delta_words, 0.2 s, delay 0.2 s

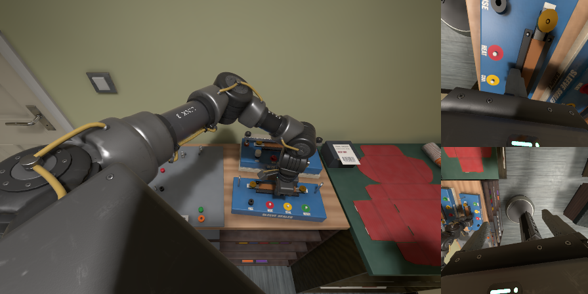R 428 230 -16, 0 100 0, 23 0 -97, 110. L 222 673 362, 0 100 1, 10 -1 99, 0. Head 40 49. Camera 1595, 0 75 66, 100 0 0

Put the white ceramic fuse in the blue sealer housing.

R right 2 away 3 tipaway 0 L left 65 up 59 away 7 tipaway 0 open 23
